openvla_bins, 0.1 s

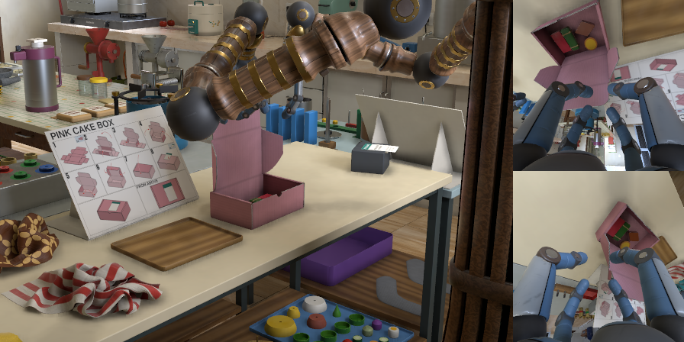R 57 -180 2209, -25 96 14, -72 -9 -69, 65, tips 0 -42 178, 42 0 179, 0 43 179, -41 0 179. L -75 -160 1990, -22 74 64, -26 58 -77, 46, tips 0 37 178, 28 0 177, 0 -29 177, -37 0 177. Base. Camera 734, 0 -96 -29

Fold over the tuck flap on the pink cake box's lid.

122 129 136 131 107 123 84 128 128 128 128 128 128 128 128 128 128 128 128 129 123 139 135 117 133 53 128 124 128 128 128 128 128 126 128 133 128 129 128 128 128
